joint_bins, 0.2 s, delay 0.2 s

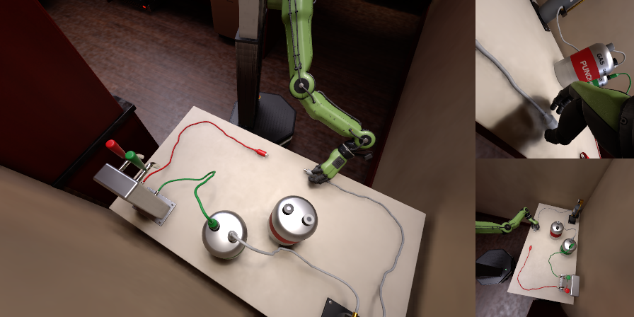R joints 15 48 55 -101 74, 286 -654 25, -47 6 -88, -31 -94 11, 40, tips 15 20 124, 24 74 125, 6 75 125, -10 40 66. Torso joints 682. Base. Camera 70 -1047 856, -12 43 -90, 97 22 -3

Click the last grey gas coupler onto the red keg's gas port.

128 128 128 128 128 76 128 129 128 128 126 128 128 126 128 128 128 128 128 128 128 128
